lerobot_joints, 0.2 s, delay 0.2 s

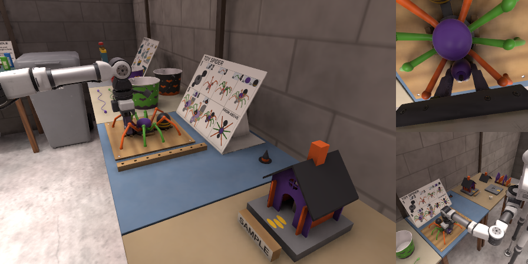R joints -85 90 87 98 90 93 4, 663 309 36, 0 0 -100, -29 -96 0, 37. Torso joints 542. Base. Camera 315 -437 414, 62 64 -45, 72 -69 1
{"j1.pos": -85.3, "j2.pos": 89.7, "j3.pos": 87.4, "j4.pos": 98.5, "j5.pos": 90.0, "j6.pos": 92.6, "j7.pos": 3.9, "grip.pos": 33, "t1.pos": 541.9, "forward.pos": 0.0, "left.pos": 0.0, "turn_left.pos": 0.0}

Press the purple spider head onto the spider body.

{"j1.pos": -85.3, "j2.pos": 89.3, "j3.pos": 87.9, "j4.pos": 98.4, "j5.pos": 90.5, "j6.pos": 92.2, "j7.pos": 4.0, "grip.pos": 24, "t1.pos": 541.7, "forward.pos": 0.0, "left.pos": 0.2, "turn_left.pos": 0.0}
